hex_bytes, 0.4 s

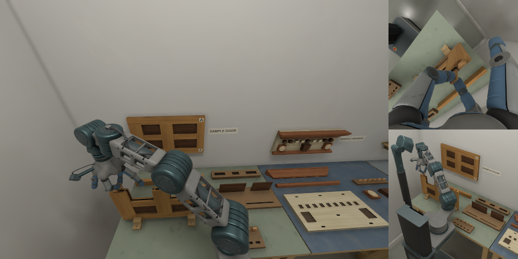R -324 487 351, 1 100 0, -5 0 100, 0, tips 0 -7 155, 98 0 156, 0 12 156, -98 0 156. Base. Camera 782, 0 52 86, 100 0 0

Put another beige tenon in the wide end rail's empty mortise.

8027F2839800800800FFF800800800800800800800800800800800800800800800
